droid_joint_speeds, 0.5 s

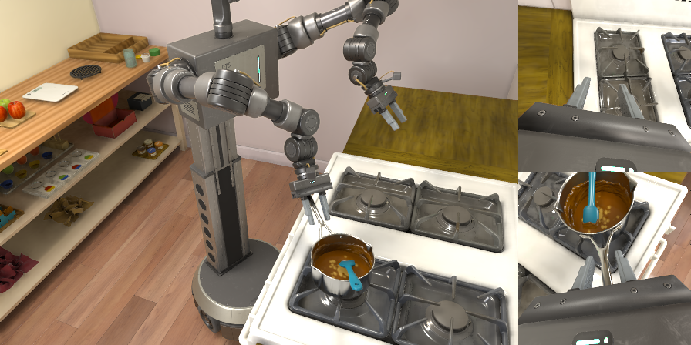R joints 108 6 -128 96 -66 -22 22, 646 -159 1160, 58 -24 -78, -37 -93 0, 38. L joints 123 35 -128 126 -65 -33 6, 583 300 1257, 69 14 -71, 19 -98 0, 50. Torso joints 941. Base. Camera 1229 -836 1988, -63 50 -60, 66 75 -5

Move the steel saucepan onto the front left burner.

[0.01, 0.00, 0.01, 0.01, -0.01, 0.01, 0.01, 1.00, 0.00, 0.00, 0.00, 0.00, 0.00, 0.00, 0.00, 0.54, 0.000, 0.000, 0.000, 0.000]
